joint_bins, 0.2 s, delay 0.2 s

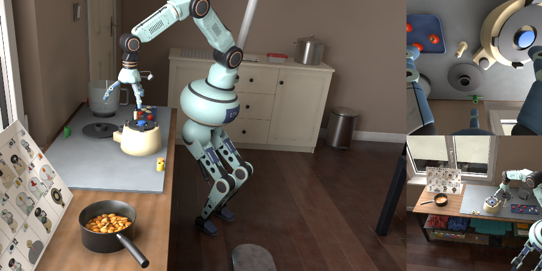R joints 104 45 82 13 56 -32, -170 -576 179, 1 -1 -100, 18 -98 1, 142, tips 0 -101 134, 87 50 134, -88 51 134. Torso joints 206. Base. Camera 931 -1665 694, -50 77 -39, 82 57 9

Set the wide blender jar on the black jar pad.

143 129 126 124 132 135 255 128 128 128 128 128 128 128 128 128 128 128 128 128
